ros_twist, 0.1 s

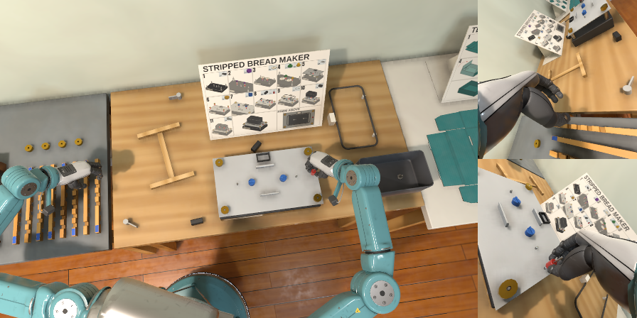R 634 -277 129, 0 0 -100, 61 80 0, 4, tips 15 37 124, 25 60 126, 6 53 124. L 419 403 143, 0 0 -100, -83 56 0, 35, tips 15 -22 124, 24 -72 125, 6 -72 125. Base. Camera 268 -124 1195, 31 8 -95, 26 -97 0

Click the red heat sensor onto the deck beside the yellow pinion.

right_twist: {linear: {x: 0.000, y: 0.000, z: 0.000}, angular: {x: 0.00, y: 0.00, z: 0.00}}
right_gripper: {position: 0.000}
right_thumb: {thumb_x: 0.000, thumb_y: 0.000, thumb_z: 0.000}
right_index: {index_x: 0.000, index_y: 0.000, index_z: 0.000}
right_middle: {middle_x: 0.000, middle_y: 0.000, middle_z: 0.000}
left_twist: {linear: {x: 0.000, y: 0.000, z: 0.000}, angular: {x: 0.00, y: 0.00, z: 0.00}}
left_gripper: {position: 0.035}
left_thumb: {thumb_x: 0.000, thumb_y: 0.000, thumb_z: 0.000}
left_index: {index_x: 0.000, index_y: 0.000, index_z: 0.000}
left_middle: {middle_x: 0.000, middle_y: 0.000, middle_z: 0.000}
cmd_vel: {linear: {x: 0.000, y: 0.000}, angular: {z: 0.00}}
